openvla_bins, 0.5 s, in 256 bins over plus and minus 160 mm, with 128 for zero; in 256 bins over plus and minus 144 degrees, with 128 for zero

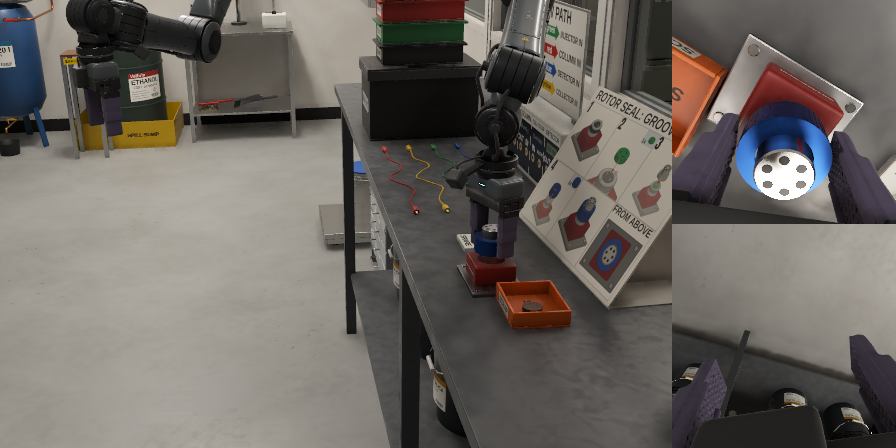R -449 -195 1578, 2 93 36, -56 -29 78, 94. L 262 32 1364, 2 93 36, -42 -32 85, 65. Base. Camera 602, -2 -93 -36

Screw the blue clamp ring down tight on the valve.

128 128 128 128 128 128 255 128 128 128 127 91 114 175 128 128 128
